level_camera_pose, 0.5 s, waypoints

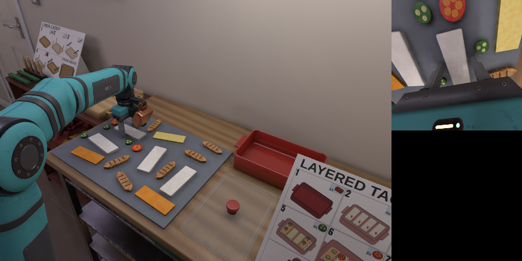R -247 595 852, 0 100 0, 54 0 84, 64. Camera 620, 2 57 82, 100 -3 0
R438649463500600500554500584064

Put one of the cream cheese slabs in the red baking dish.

R438648463500600500554500584044
